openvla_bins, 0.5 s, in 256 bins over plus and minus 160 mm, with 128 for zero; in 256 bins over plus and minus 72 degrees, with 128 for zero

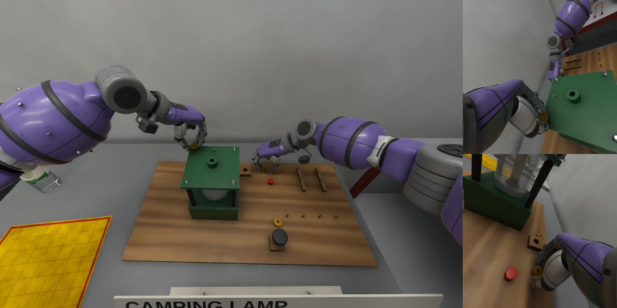R 126 53 679, 0 68 73, -94 -25 23, 24, tips 15 27 124, 23 67 125, 6 66 125, -10 40 66. L -102 -29 501, 1 66 75, -77 49 -42, 15, tips 15 -28 124, 24 -59 126, 6 -56 126, -10 -43 56. Base. Head 0 47. Camera 1288, 0 -68 -73

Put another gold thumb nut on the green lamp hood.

128 128 128 128 128 128 12 128 132 127 128 125 128 128 126 128 128 128 128 128 128 128 128 128 128 1 128 128 128 128 128 128 128 128 128 128 128 128 128 128 128 128 128
